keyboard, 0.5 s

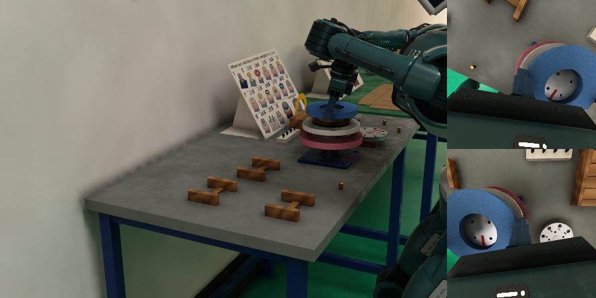R 355 450 1839, -25 97 7, 27 0 96, 0. L 304 450 1672, -25 97 4, 22 1 98, 0. Base. Camera 620, -1 31 95, 100 3 0

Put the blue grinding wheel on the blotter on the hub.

R> f22 s1 L> f21
